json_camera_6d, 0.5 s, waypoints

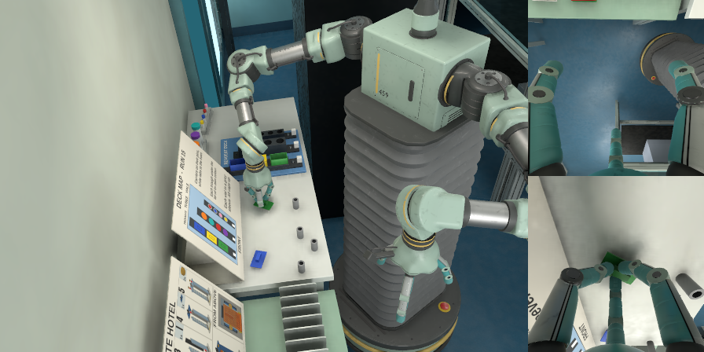R -10 80 1559, 11 73 67, 88 24 -41, 10, tips 0 -12 146, 12 6 147, -12 6 147. L 309 229 987, 11 73 68, -57 -51 64, 142, tips 0 82 147, 71 -41 147, -71 -41 147. Base. Camera 1136, -11 -73 -67
{"right": {"position": [-0.010, 0.080, 1.559], "rotation": [0.458, -0.639, 0.618, 0.882, 0.240, -0.406], "gripper": 0.010, "thumb": [0.000, -0.012, 0.146], "index": [0.012, 0.006, 0.147], "middle": [-0.012, 0.006, 0.147]}, "left": {"position": [0.309, 0.229, 0.987], "rotation": [-0.813, 0.456, -0.363, -0.573, -0.510, 0.642], "gripper": 0.142, "thumb": [0.000, 0.082, 0.147], "index": [0.071, -0.041, 0.147], "middle": [-0.071, -0.041, 0.147]}, "base": [0.000, 0.000, 0.000]}

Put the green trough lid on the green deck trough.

{"right": {"position": [0.003, -0.020, 1.562], "rotation": [0.270, -0.647, 0.713, 0.956, 0.090, -0.281], "gripper": 0.000, "thumb": [0.000, -0.007, 0.144], "index": [0.002, 0.001, 0.142], "middle": [-0.002, 0.001, 0.142]}, "left": {"position": [0.309, 0.228, 0.987], "rotation": [-0.813, 0.456, -0.363, -0.572, -0.509, 0.643], "gripper": 0.142, "thumb": [0.000, 0.082, 0.147], "index": [0.071, -0.041, 0.147], "middle": [-0.071, -0.041, 0.147]}, "base": [0.000, 0.000, 0.000]}
